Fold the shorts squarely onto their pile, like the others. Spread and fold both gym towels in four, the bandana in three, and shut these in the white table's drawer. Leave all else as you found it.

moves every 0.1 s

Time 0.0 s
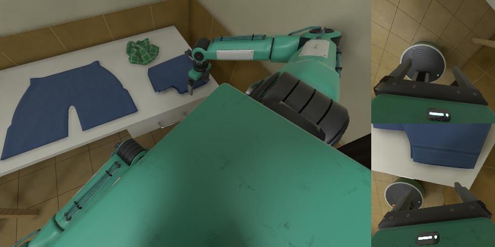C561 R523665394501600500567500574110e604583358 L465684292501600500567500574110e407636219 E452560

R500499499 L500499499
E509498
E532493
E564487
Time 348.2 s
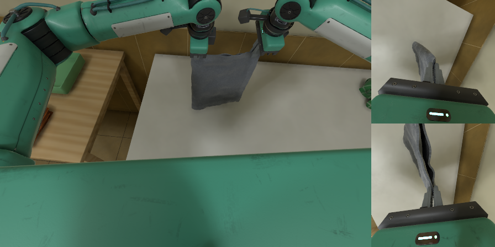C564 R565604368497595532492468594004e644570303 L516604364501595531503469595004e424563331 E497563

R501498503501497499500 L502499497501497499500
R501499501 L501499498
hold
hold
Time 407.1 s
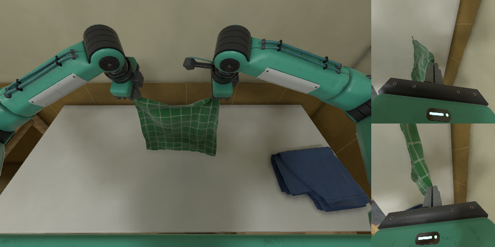C549 R530594359500591541500459591002e619567321 L466594359505591541509459591001e382580310 E500549

hold
hold
hold
hold
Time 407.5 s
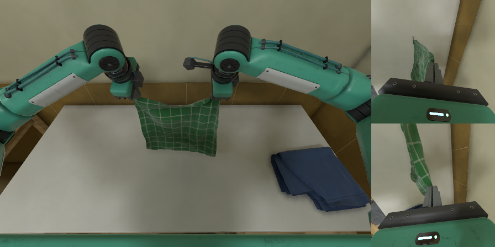C549 R530594359500591541500459591002e619567321 L466594359505591541509459591001e382580310 E500549

hold
hold
hold
hold
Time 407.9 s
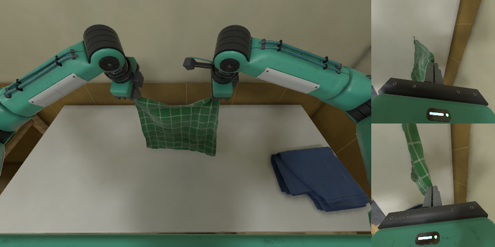C549 R530594359500591541500459591002e619567321 L466594359505591541509459591001e382580310 E500549

R501499496 L500499496
R501499493 L501499492500501500500
R502500487 L501499487
R503500482e505493497 L501500483500502500500
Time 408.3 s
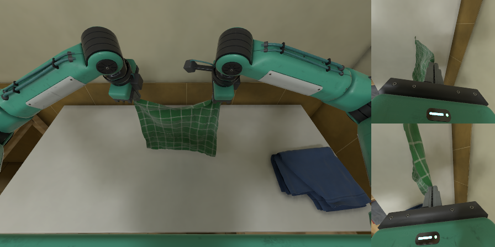C549 R531594355500591541500459591002e619568320 L466594355505591540510459591001e381580310 E500549

R503500480499500500500e508485496 L502500479500503500500
R503500478e508490496 L502500477499503500500
R503501477 L501501477499502501500
R503501478 L501501478499502501500
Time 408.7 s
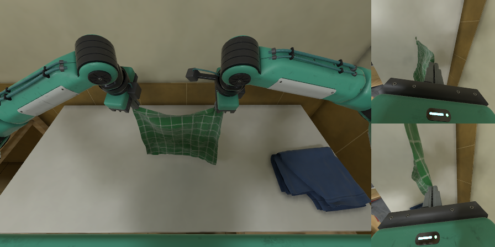C549 R532595346500592540500460592002e623564319 L466595346506592539514460591001e380581308 E500549

R502501479e503491498 L501501478499503500500
R502502478499500499500e505485497 L501502478500503500500e493493495
R502502477e504490498 L501502478500503500500e492486495
R502502477499500500500 L501501477499503500500e494490496
